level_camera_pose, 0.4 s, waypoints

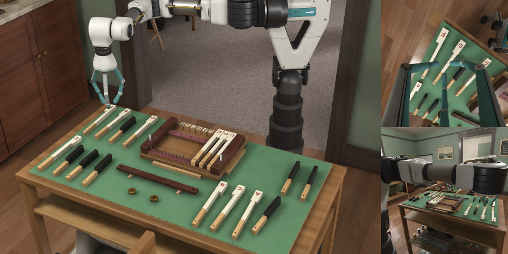R -328 972 1675, -2 100 2, 90 3 -44, 33, tips 0 -23 199, 20 11 200, -20 11 200. Base. Camera 1072, -1 54 84, 100 3 0
R418743669498600502590503456033t500500500i500500500m500500500 B500500500

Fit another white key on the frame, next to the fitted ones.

R410754674497600502590503456032m501500500
